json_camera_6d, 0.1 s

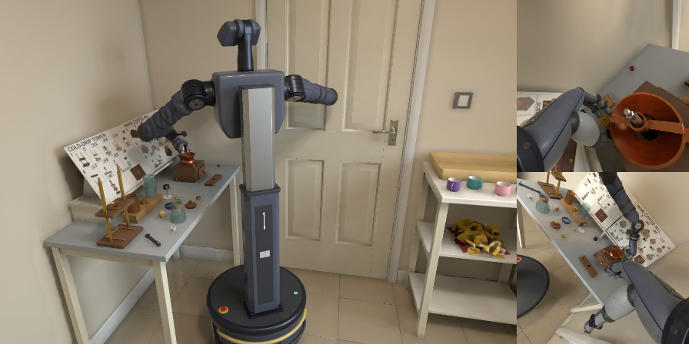R -30 -231 1957, 3 93 36, -99 7 -10, 96, tips 15 -12 123, 21 106 124, 4 106 125, -13 107 122, -28 104 102. L -449 -92 2133, 4 94 35, -40 33 -85, 25, tips 15 -25 124, 27 -64 126, 4 -66 125, -10 -42 62, -21 -41 56. Base. Camera 1541, -3 -93 -36
{"right": {"position": [-0.030, -0.231, 1.957], "rotation": [0.117, 0.358, -0.927, -0.993, 0.066, -0.100], "gripper": 0.096, "thumb": [0.015, -0.012, 0.123], "index": [0.021, 0.106, 0.124], "middle": [0.004, 0.106, 0.125], "ring": [-0.013, 0.107, 0.122], "little": [-0.028, 0.104, 0.102]}, "left": {"position": [-0.449, -0.092, 2.133], "rotation": [0.916, 0.102, -0.387, -0.398, 0.333, -0.855], "gripper": 0.025, "thumb": [0.015, -0.025, 0.124], "index": [0.027, -0.064, 0.126], "middle": [0.004, -0.066, 0.125], "ring": [-0.010, -0.042, 0.062], "little": [-0.021, -0.041, 0.056]}, "base": [0.000, 0.000, 0.000]}

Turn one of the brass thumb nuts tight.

{"right": {"position": [-0.030, -0.231, 1.957], "rotation": [0.117, 0.358, -0.927, -0.993, 0.066, -0.100], "gripper": 0.096, "thumb": [0.015, -0.012, 0.123], "index": [0.021, 0.106, 0.124], "middle": [0.004, 0.106, 0.125], "ring": [-0.013, 0.107, 0.122], "little": [-0.028, 0.104, 0.102]}, "left": {"position": [-0.448, -0.092, 2.133], "rotation": [0.916, 0.102, -0.388, -0.399, 0.334, -0.854], "gripper": 0.020, "thumb": [0.022, -0.030, 0.123], "index": [0.020, -0.065, 0.125], "middle": [0.000, -0.060, 0.124], "ring": [-0.010, -0.042, 0.062], "little": [-0.021, -0.041, 0.056]}, "base": [0.000, 0.000, 0.000]}
